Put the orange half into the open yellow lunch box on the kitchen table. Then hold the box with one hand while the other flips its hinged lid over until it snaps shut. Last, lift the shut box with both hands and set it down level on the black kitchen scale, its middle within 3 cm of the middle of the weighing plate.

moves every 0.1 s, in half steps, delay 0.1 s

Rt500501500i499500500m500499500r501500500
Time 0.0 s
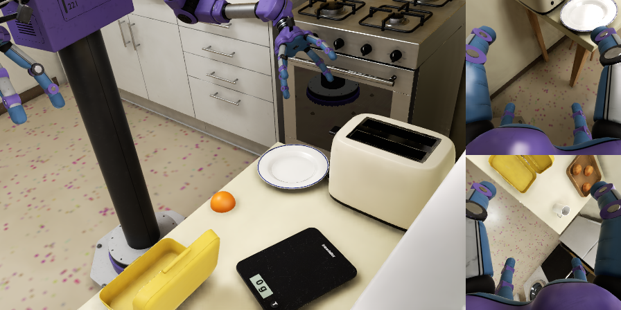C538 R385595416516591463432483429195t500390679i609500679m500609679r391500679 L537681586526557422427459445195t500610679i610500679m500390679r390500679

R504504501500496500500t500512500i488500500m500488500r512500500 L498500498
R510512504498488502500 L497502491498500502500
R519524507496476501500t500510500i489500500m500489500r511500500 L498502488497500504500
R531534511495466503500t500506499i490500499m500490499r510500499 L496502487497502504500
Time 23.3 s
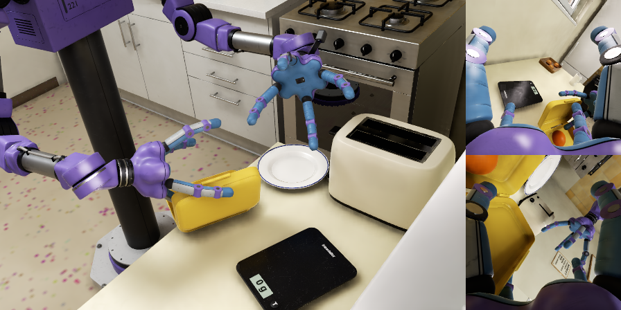C538 R461667464587530538529405508195t500391679i610500679m500609679r390500679 L517637469487504401472404500195t500610679i610500679m500390679r390500679

R475512492540530500500 L505516454508490499500
R476522488538530500500 L502526460508490499500
R474534486538530500500 L499530465508490499500
R476538484538532500500r501498500 L496530471508490501500
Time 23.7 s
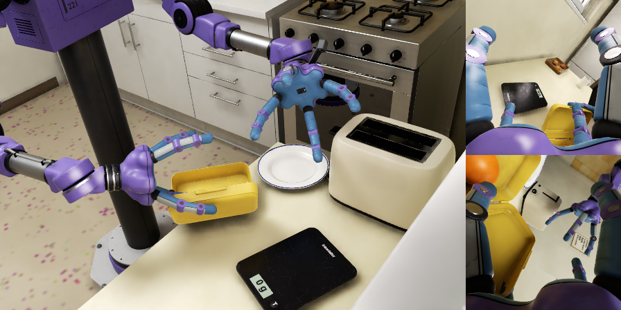C538 R456670461595521523527408471195t500391679i610500679m500609679r390501679 L518642459494510401471404492195t500610679i610500679m500390679r390500679

R477542480538532500500r501498500 L494526475508492501500
R479548479536534500500 L491522478506496501500
R483548481535534497500 L493516483504496503500
R490544486533532495500 L494510489504496503500
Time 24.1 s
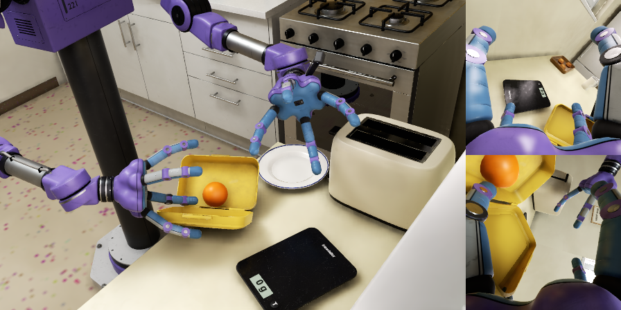C538 R451680456598517505516420443195t500391679i610500679m500609679r390500679 L516647454498514401473405488195t500610679i610500679m500390679r390500679

R497536491527528496500 L495508491
R503526496519520497500t500499499 L495506491502500500500
R502518500510512498500r501499501 L497504493502500502500
Rt500496498r501498501
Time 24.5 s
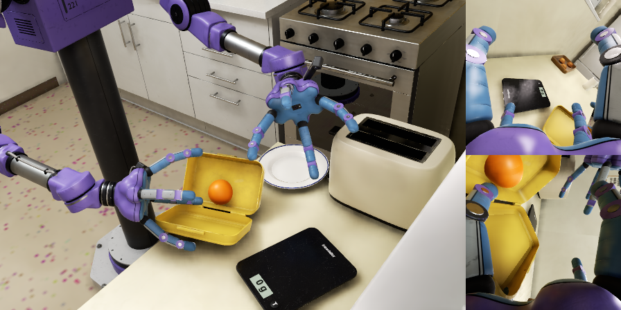C538 R451684454599515494506430429195t500393680i610500679m500609679r390501678 L515648453498515401474404486195t500610679i610500679m500390679r390500679

R502510502r501497501 L500502500
Rt500495498
Rt500495498r502495501
Rt500494498
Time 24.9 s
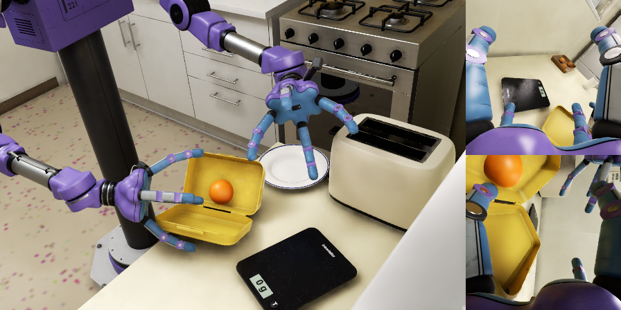C538 R451684454599515493505431428195t500393679i610500679m500609679r390502679 L515648453498515401475404486195t500610679i610500679m500390679r390500679

R500504500
R498498498t500493498r502495501
R497494493
R494492489r501497500
R489488482
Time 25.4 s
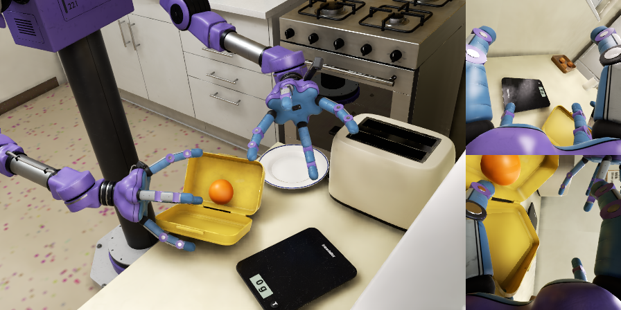C538 R451683453599514492504431428195t500387678i610500679m500609679r391497679 L515648453498515401475404486195t500610679i610500679m500390679r390500679

R487486480t500499500r500501500
R485486477t500501500r499503499
R485486479t500503501
Rt500504501
